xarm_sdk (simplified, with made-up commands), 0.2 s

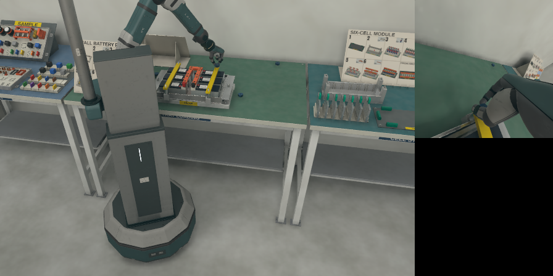R 284 -516 973, 8 2 -100, 26 -97 0, 0, tips 25 38 121, 15 61 124, 7 45 62. Base. Camera -1535 10 1947, 76 -19 -63, -26 -97 -1
arm.set_servo_cartesian([284.4, -516.4, 972.8, -179.9, -4.6, 15.1])
arm.set_gripper_position(0)
arm.move_thumb(24.8, 38.2, 121.0)
arm.move_index(15.5, 61.5, 124.0)
arm.move_middle(6.8, 44.8, 62.4)
base.move(0.0, 0.0, 0.0)

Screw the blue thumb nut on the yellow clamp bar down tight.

arm.set_servo_cartesian([277.1, -517.9, 974.2, -180.0, -10.0, 7.3])
arm.move_thumb(18.0, 55.5, 114.6)
arm.move_index(19.6, 39.0, 114.9)
arm.move_middle(6.7, 44.9, 62.4)
